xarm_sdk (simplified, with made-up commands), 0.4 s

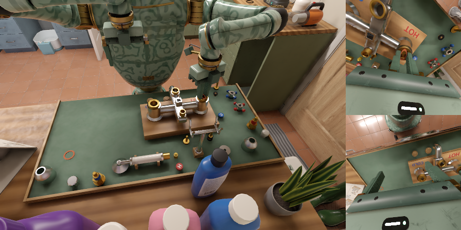R 342 -64 1098, 0 0 -100, 0 100 0, 110. L 453 181 1013, 2 1 -100, -35 94 0, 17. Base. Camera 892 -19 1440, -63 13 -76, 17 98 3
right.set_servo_cartesian([342.0, -64.0, 1098.5, 180.0, -0.1, -179.9])
right.set_gripper_position(850)
left.set_servo_cartesian([453.4, 180.9, 1012.6, 179.9, 1.4, -159.8])
left.set_gripper_position(129)
base.move(0.0, 0.0, 0.0)

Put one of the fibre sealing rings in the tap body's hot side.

right.set_servo_cartesian([342.0, -63.9, 1098.4, 180.0, -0.1, -179.9])
left.set_servo_cartesian([453.0, 181.0, 1009.8, 179.9, 1.4, -159.8])
left.set_gripper_position(112)
base.move(0.1, 0.0, 0.0)
